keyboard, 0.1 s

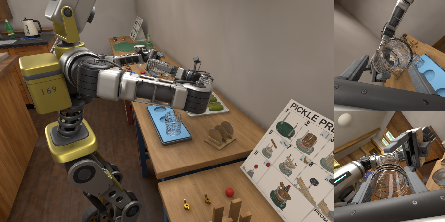R -28 322 950, -86 -17 49, 37 46 81, 63. L -51 323 984, 32 -3 -95, -44 88 -17, 88. Base. Camera 1413, -2 50 87, 100 3 0

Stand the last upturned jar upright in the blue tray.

R> x10 L> a2 r1 w3
